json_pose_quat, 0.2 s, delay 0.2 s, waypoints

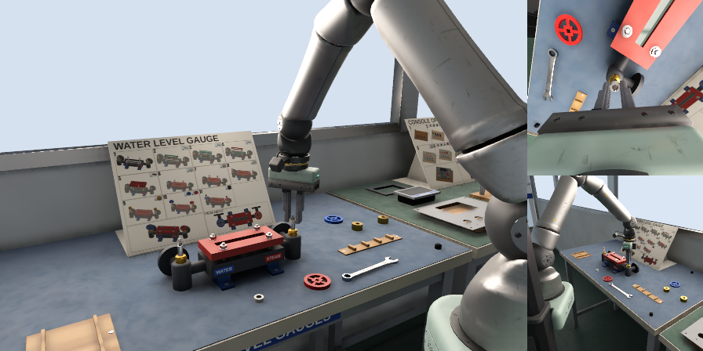R 356 -377 951, 0 0 -100, 95 -30 0, 17. Camera 321 472 1262, 12 -96 -24, -99 -12 0
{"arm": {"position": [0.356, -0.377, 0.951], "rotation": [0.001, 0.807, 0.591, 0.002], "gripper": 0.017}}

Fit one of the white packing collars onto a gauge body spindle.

{"arm": {"position": [0.356, -0.376, 0.933], "rotation": [-0.001, 0.809, 0.588, 0.000], "gripper": 0.028}}
